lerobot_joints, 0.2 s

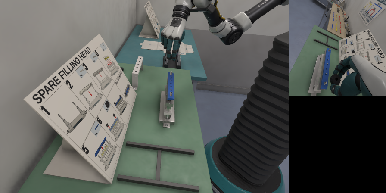R joints 35 24 91 40 -92 -19, 561 -333 200, 0 1 -100, 91 42 0, 22, tips 15 27 124, 24 65 125, 6 63 125, -10 42 56, -22 42 51. Torso joints 436. Base. Camera 1065 105 470, -52 -62 -59, -79 61 6
{"j1.pos": 35.5, "j2.pos": 24.5, "j3.pos": 90.8, "j4.pos": 39.6, "j5.pos": -92.0, "j6.pos": -19.0, "grip.pos": 23, "thumb_x.pos": 15.4, "thumb_y.pos": 27.0, "thumb_z.pos": 124.2, "index_x.pos": 23.9, "index_y.pos": 65.3, "index_z.pos": 124.9, "middle_x.pos": 5.9, "middle_y.pos": 62.8, "middle_z.pos": 125.2, "ring_x.pos": -10.5, "ring_y.pos": 42.2, "ring_z.pos": 56.0, "little_x.pos": -22.0, "little_y.pos": 41.5, "little_z.pos": 50.7, "t1.pos": 435.9, "forward.pos": 0.0, "left.pos": 0.0, "turn_left.pos": 0.0}

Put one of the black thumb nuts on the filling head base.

{"j1.pos": 35.2, "j2.pos": 24.8, "j3.pos": 91.5, "j4.pos": 39.8, "j5.pos": -92.2, "j6.pos": -18.7, "grip.pos": 7, "thumb_x.pos": 14.4, "thumb_y.pos": 41.0, "thumb_z.pos": 120.3, "index_x.pos": 22.8, "index_y.pos": 59.0, "index_z.pos": 123.9, "middle_x.pos": 5.9, "middle_y.pos": 53.8, "middle_z.pos": 121.2, "ring_x.pos": -10.7, "ring_y.pos": 42.3, "ring_z.pos": 55.9, "little_x.pos": -21.6, "little_y.pos": 41.5, "little_z.pos": 50.5, "t1.pos": 435.9, "forward.pos": 0.9, "left.pos": 0.2, "turn_left.pos": 0.0}
